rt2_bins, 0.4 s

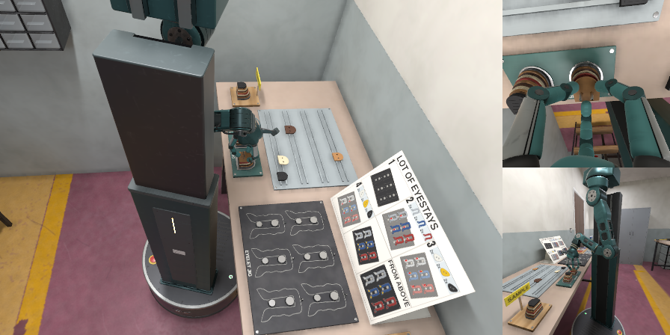R 137 -166 57, 0 0 -100, -96 28 0, 31, tips 0 -22 152, 21 12 152, -22 13 152. Base. Camera -618 -240 979, 60 4 -80, 19 -98 10

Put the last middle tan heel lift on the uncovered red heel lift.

0 128 128 126 128 128 128 226 128 121 130 135 132 131 121 132 130 128 128 128
